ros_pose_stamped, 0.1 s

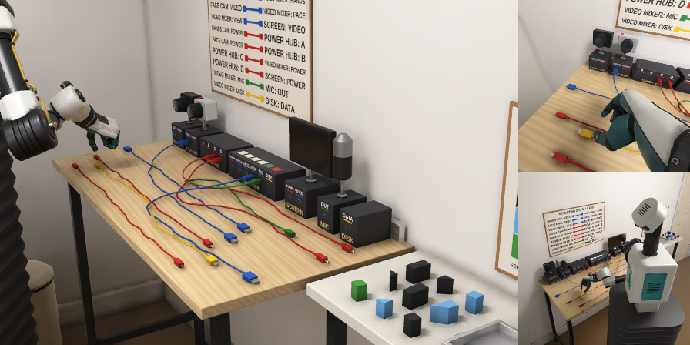R 309 -328 72, 41 27 -87, 56 -83 1, 16, tips 15 25 124, 15 69 125, 6 43 74, -10 40 66, -22 39 60. Base. Camera -1548 -973 600, 95 10 -31, 9 -100 -3
pose: {position: {x: 0.3091, y: -0.3275, z: 0.0721}, orientation: {x: -0.924, y: -0.284, z: -0.245, w: 0.073}}
gripper: {position: 0.0163}
thumb: {thumb_x: 0.0148, thumb_y: 0.0250, thumb_z: 0.1242}
index: {index_x: 0.0151, index_y: 0.0693, index_z: 0.1254}
middle: {middle_x: 0.0063, middle_y: 0.0432, middle_z: 0.0739}
ring: {ring_x: -0.0101, ring_y: 0.0403, ring_z: 0.0662}
little: {little_x: -0.0215, little_y: 0.0389, little_z: 0.0596}
base: {forward: 0.0000, left: 0.0000, turn_left: 0.000}

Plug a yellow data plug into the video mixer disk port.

pose: {position: {x: 0.3064, y: -0.3243, z: 0.0552}, orientation: {x: -0.923, y: -0.288, z: -0.245, w: 0.074}}
gripper: {position: 0.0162}
thumb: {thumb_x: 0.0144, thumb_y: 0.0246, thumb_z: 0.1244}
index: {index_x: 0.0150, index_y: 0.0691, index_z: 0.1258}
middle: {middle_x: 0.0062, middle_y: 0.0434, middle_z: 0.0742}
ring: {ring_x: -0.0101, ring_y: 0.0403, ring_z: 0.0664}
little: {little_x: -0.0208, little_y: 0.0389, little_z: 0.0591}
